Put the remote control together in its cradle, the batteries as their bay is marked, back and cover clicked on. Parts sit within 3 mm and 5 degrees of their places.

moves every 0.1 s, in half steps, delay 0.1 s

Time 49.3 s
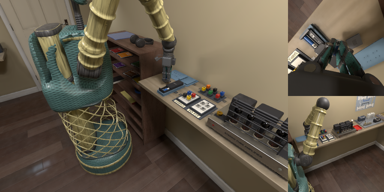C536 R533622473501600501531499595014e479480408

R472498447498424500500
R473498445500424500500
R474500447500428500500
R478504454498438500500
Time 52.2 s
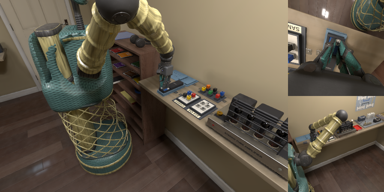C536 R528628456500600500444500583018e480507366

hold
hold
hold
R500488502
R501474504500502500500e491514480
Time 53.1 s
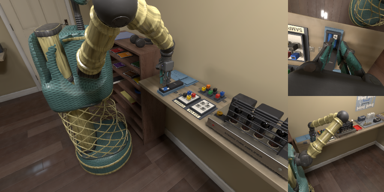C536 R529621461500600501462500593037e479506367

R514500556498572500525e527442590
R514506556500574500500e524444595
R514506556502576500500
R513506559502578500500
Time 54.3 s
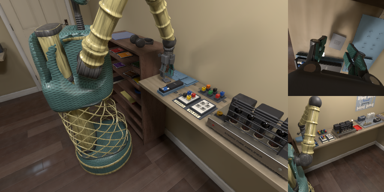C536 R537627493500600500589501545062e488480426

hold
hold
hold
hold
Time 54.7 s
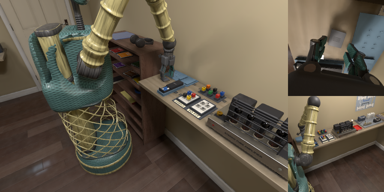C536 R537628493500600500591500542062e489480430

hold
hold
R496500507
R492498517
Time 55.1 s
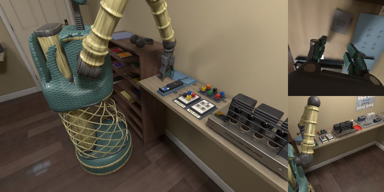C536 R537628493500600501591500542062e489480430

R485496531
R478496543
R477498545500498500500
R478500543
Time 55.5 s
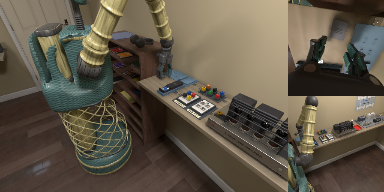C536 R533628500500600500591500542062e488479435

R485504531500498500500
R490504519
R496502509
R499500502
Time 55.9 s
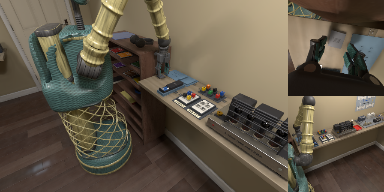C536 R530629506500600500590500543062e488479441

hold
hold
hold
R496500507
R491500513500498500500
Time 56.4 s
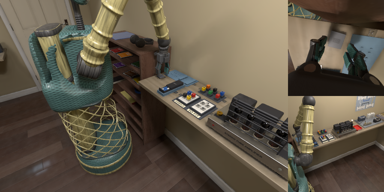C536 R530629506500600500590500543062e488479441

R489500515500496500500
R491500515500496500500
R494500508
hold
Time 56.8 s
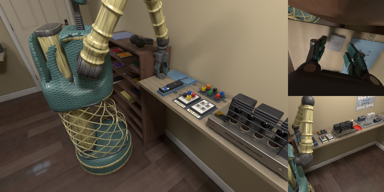C536 R528629509500600500589500545062e488479443

hold
hold
hold
R500518502
R499534502
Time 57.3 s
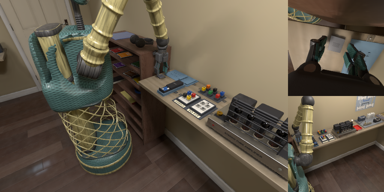C536 R528629509500600500589500545062e488479443

R499536502
R500528500
R500516498
hold
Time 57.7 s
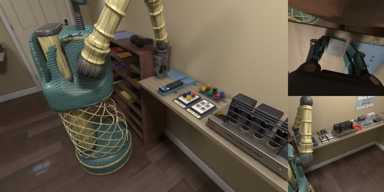C536 R528636509500600500589500545062e492481448

hold
R498500500500500498473
hold
hold
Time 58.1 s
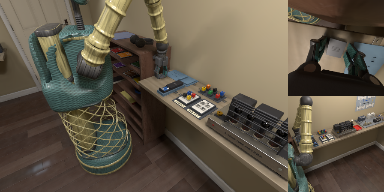C536 R528636509500600500589499545053e491481449

hold
hold
hold
R500484500
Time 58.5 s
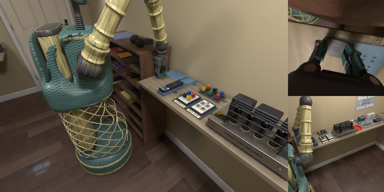C536 R528636509500600500589499545047e491481449

R500470498
R501456489500508500500
R502452475500520502500
R503454448500542502500e455474454
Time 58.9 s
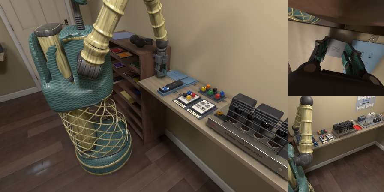C536 R528630508501600500591499541047e486477443

R504464418498562500500e445470463
R507478405498574500500e442472476
R508490401498578500500e448476491
R507496399498580500500e452478498
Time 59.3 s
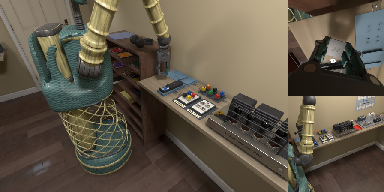C536 R529623493500600501600500503047e477473436

R507496399498580500500e457478503
R507496399498580500500
R506498403498576500500
R506504420498564499500
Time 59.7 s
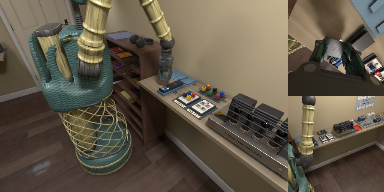C536 R531622472499600501585501447047e468469435

R506510436498550499500
R504514460498532500500
R501514479498516500500
R500510492498506500500
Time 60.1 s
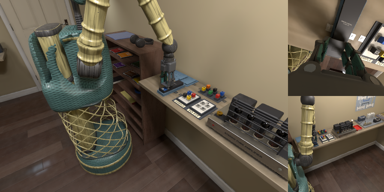C536 R532624458500600501559501419047e466468436

hold
hold
hold
hold
hold
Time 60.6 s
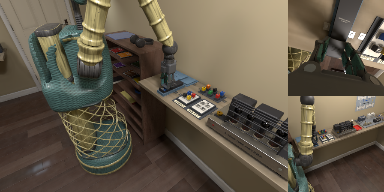C536 R532625457499600500557500418047e467468437

hold
R497500495502502508500
R494500491503502518500
R493502489504502522500
R494502491503502520500
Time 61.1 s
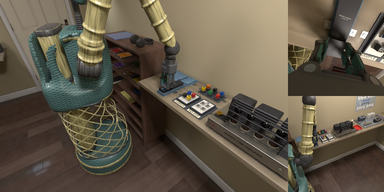C536 R531625455491600501556506417047e469469434

R495506495501502512500
R498510499
R500510502500498502500
R501504506500498500500
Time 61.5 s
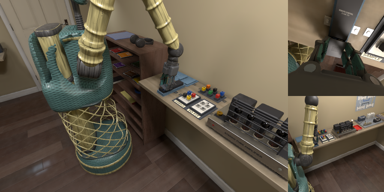C536 R530627454484599502554511417047e474472430

R500500506500498498500
R498500507495498497500
R497500505488496493500
R497502505484496487500
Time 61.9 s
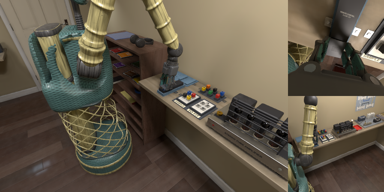C536 R530627455486599498556506418047e474471436

R499500504489500490500
R500500502498504492500
R501504498507502488500
R499506496512500482500
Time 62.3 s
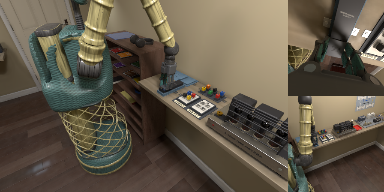C536 R530628456493600494556499417047e472470443

R498508499509500487500
R498510499
hold
hold
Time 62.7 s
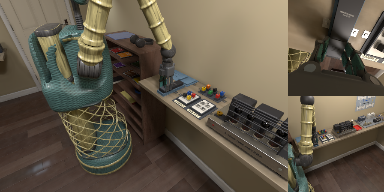C536 R530629455500600500556500417047e470469438

hold
hold
R500508500
R500516500
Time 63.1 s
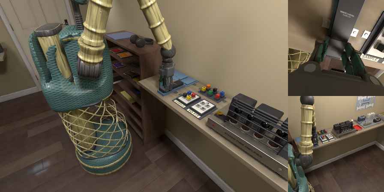C536 R530630455500600500556500417047e470469438

R500522500
R500528500
R500532500
hold
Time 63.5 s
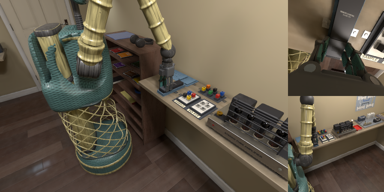C536 R530630455500600500556499417048e471469438

R500516500
R500506500
R500496500
R500488500
